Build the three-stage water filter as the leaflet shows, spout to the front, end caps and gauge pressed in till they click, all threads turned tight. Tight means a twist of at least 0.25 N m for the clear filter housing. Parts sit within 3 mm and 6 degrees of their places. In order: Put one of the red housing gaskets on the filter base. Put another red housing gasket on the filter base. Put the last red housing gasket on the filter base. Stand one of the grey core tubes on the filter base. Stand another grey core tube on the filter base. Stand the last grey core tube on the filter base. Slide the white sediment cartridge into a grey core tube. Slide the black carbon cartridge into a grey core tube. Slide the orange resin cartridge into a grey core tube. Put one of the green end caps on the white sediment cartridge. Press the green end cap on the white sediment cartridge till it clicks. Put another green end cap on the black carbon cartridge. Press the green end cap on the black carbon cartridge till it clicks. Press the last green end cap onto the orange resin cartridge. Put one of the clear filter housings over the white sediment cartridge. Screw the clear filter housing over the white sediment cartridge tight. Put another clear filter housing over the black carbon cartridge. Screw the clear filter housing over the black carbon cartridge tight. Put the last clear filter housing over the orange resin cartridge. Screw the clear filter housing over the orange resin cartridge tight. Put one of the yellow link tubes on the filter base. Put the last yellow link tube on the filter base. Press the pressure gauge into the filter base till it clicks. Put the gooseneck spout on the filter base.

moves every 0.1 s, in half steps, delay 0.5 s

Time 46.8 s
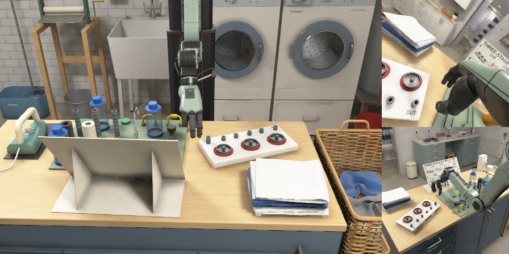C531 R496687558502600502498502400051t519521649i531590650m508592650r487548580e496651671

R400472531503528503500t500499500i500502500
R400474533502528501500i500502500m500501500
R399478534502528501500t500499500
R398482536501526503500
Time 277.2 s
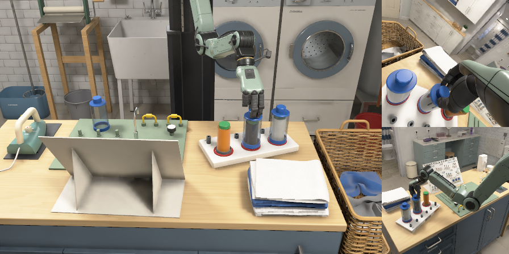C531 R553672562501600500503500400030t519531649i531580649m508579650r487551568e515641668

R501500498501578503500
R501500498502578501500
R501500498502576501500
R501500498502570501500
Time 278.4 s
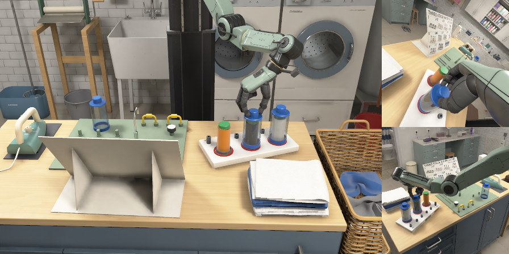C531 R553672562500600499400500491030t517531649i531580649m508579650r487551567e539617644

hold
R499500497500496500500i500501500m500501500
R500500500500492500500t500499500i500501500m500501500
R499500502500470500500t500498500i500503500m500503500
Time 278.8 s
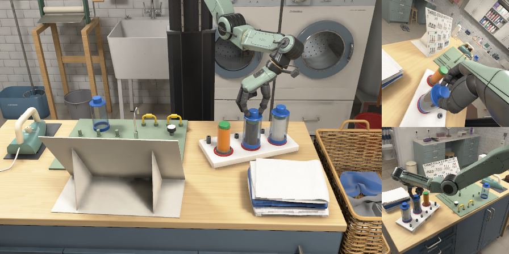C531 R553672562500600499400500491030t518530648i531580649m508579650r487551567e539616643

R500500500500444500500t501496500i500505501m500507500r500499503
R499500502500428500500t501497500r500499506
R499500502500422500500t502499500m500503500r500499507
R497500501500422500500r500499507
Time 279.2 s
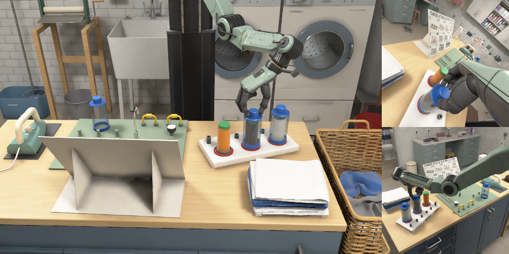C531 R553672562500600500401500487034t517528649i531581649m508581650r487551567e539617644

R500500500500422500500m500499500r500499506
R500502500498424499500r500499504
R498502499498426499500
R499500502498428499500r500499501
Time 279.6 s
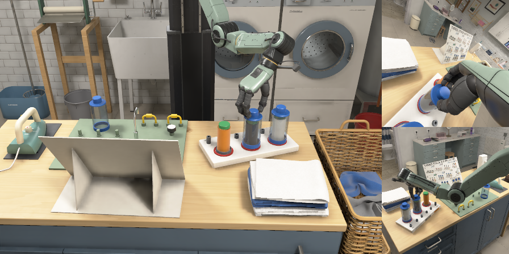C531 R553672562500600500416500446043t518525649i531586650m508588650r487550572e534627653

R500500500499430497500
R498502499501430498500
R498502499501432498500
R500500500501432498500
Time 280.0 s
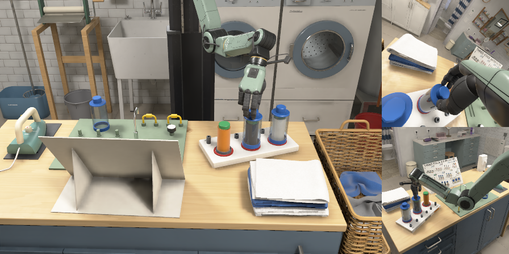C531 R553672562499600501460500408042t519525649i531586650m508587650r487549579e524637664

R500500500501432498500
R499500497501432498500
R499500497501430498500
R500500500503430499500
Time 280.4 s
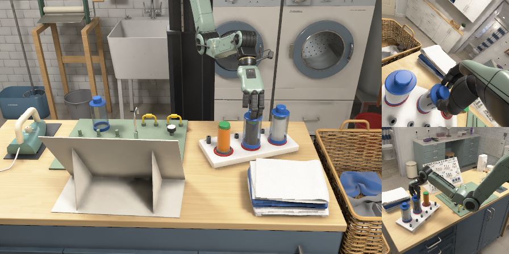C531 R553672562499600500513500401042t519525649i531586650m508587650r487548579e516641668

R500500500503430499500
R500500500503426499500
R498500499503424499500
R499498497503424499500
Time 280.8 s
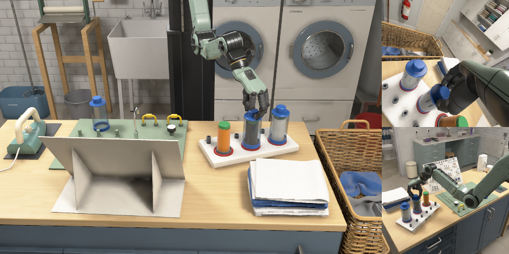C531 R553672562499600499561500420042t519525649i531586650m508587650r487548579e511640664

R501498498503426499500
R500498500503430499500
R499498502503436499500
R500498500502442501500
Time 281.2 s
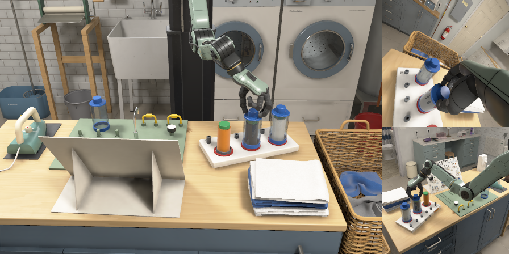C531 R553672562499600499593501464042t519525649i531586650m508587650r487548579e509634653

R500498500500448500500
R500498500500466500500
hold
hold
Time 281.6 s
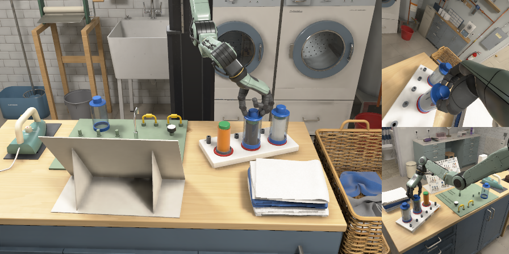C531 R553672562500600499598500519042t519525649i531586650m508587650r487548579e510621638

R499498502500500500500
Rt500501500i500498500m500498500
R500500500500502500500t500505500i500495500m500495500
Ri500494500m500494500
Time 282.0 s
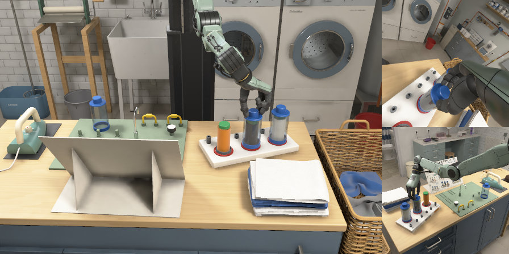C531 R553672562500600500587500549042t519525649i531586650m508587650r487548579e513608627

R500500500500504500500t500505500i500494500m500494500
R500500500500504500500t500504500i500494500m500494500
R500500500500504500500t500503499i500498499m500498499
R499500497500506500500t501508498i499496498m500497498r500501497
